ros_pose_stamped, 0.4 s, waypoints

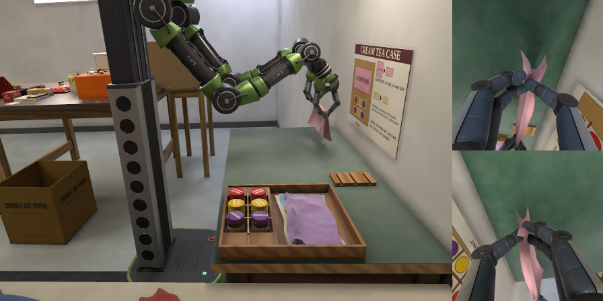R 669 -97 177, 0 -1 -100, -100 6 0, 0, tips 0 -11 143, 12 0 145, -12 2 145. L 668 99 188, 0 0 -100, 100 9 0, 0, tips 0 3 142, 12 -11 144, -12 -4 146. Base. Camera 413 -1301 487, -10 93 -35, 99 9 -5
right_pose: {position: {x: 0.6694, y: -0.0968, z: 0.1766}, orientation: {x: 0.685, y: -0.728, z: 0.004, w: 0.002}}
right_gripper: {position: 0.0000}
right_thumb: {thumb_x: 0.0000, thumb_y: -0.0113, thumb_z: 0.1435}
right_index: {index_x: 0.0115, index_y: 0.0002, index_z: 0.1452}
right_middle: {middle_x: -0.0115, middle_y: 0.0020, middle_z: 0.1454}
left_pose: {position: {x: 0.6676, y: 0.0991, z: 0.1876}, orientation: {x: 0.673, y: 0.740, z: -0.001, w: 0.002}}
left_gripper: {position: 0.0000}
left_thumb: {thumb_x: 0.0000, thumb_y: 0.0033, thumb_z: 0.1420}
left_index: {index_x: 0.0115, index_y: -0.0105, index_z: 0.1435}
left_middle: {middle_x: -0.0115, middle_y: -0.0042, middle_z: 0.1460}
base: {forward: 0.0000, left: 0.0000, turn_left: 0.000}

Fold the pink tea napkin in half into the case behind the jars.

right_pose: {position: {x: 0.6732, y: -0.0944, z: 0.1726}, orientation: {x: 0.689, y: -0.725, z: 0.003, w: 0.004}}
right_thumb: {thumb_x: 0.0000, thumb_y: 0.0058, thumb_z: 0.1352}
right_index: {index_x: 0.0115, index_y: -0.0139, index_z: 0.1377}
right_middle: {middle_x: -0.0115, middle_y: -0.0119, middle_z: 0.1380}
left_pose: {position: {x: 0.6714, y: 0.1014, z: 0.1836}, orientation: {x: 0.673, y: 0.740, z: -0.003, w: 0.002}}
left_thumb: {thumb_x: 0.0000, thumb_y: -0.0089, thumb_z: 0.1342}
left_index: {index_x: 0.0115, index_y: -0.0051, index_z: 0.1406}
left_middle: {middle_x: -0.0115, middle_y: 0.0121, middle_z: 0.1376}
base: {forward: 0.0001, left: -0.1239, turn_left: 0.001}
